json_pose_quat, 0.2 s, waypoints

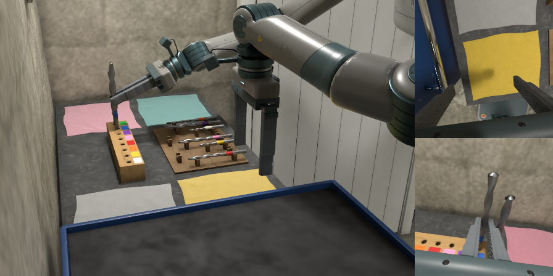R 859 -139 934, 89 24 -39, 26 -97 -1, 14. L 531 263 954, 0 0 -100, 25 -97 0, 128. Camera 656 1120 1378, -4 -91 -41, -100 4 -1
{"right": {"position": [0.859, -0.139, 0.934], "rotation": [0.074, -0.827, -0.107, -0.548], "gripper": 0.014}, "left": {"position": [0.531, 0.263, 0.954], "rotation": [0.001, 0.992, 0.125, 0.000], "gripper": 0.128}}

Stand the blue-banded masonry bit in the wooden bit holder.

{"right": {"position": [0.859, -0.139, 0.922], "rotation": [0.074, -0.826, -0.106, -0.548], "gripper": 0.000}, "left": {"position": [0.531, 0.262, 0.954]}}
